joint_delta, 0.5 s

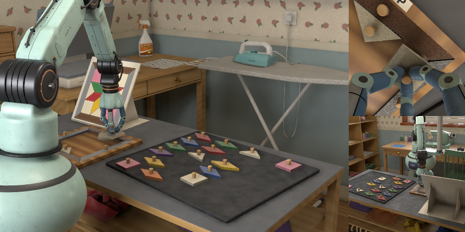R joints -27 46 94 -4 35 110, 468 246 844, 0 1 -100, 17 -99 -1, 8, tips 0 -12 146, 11 6 146, -10 5 146. Torso joints 303. Base. Camera -631 -1018 1413, 72 63 -30, 65 -76 -2

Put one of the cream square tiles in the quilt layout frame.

R496514504498483516492t500505497i494496497m506496497 B500500500
